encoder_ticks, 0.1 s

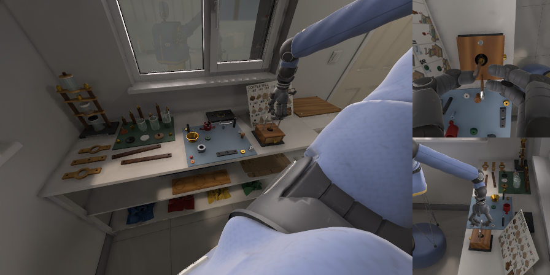R joints 10 129 -40 110 -54 24 -43, 391 -832 173, -4 -6 -100, -81 59 0, 18, tips 0 -21 158, 15 20 160, -15 19 160. Torso joints 585. Base. Camera 117 -64 629, 57 -48 -66, -65 -76 0
2158,3518,1589,3304,1428,2320,1558,18,0,-21,158,15,20,160,-15,19,160,585,0,0,2048

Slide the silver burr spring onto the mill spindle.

2165,3545,1604,3300,1412,2353,1552,18,0,-21,158,15,21,160,-15,20,160,586,0,0,2048
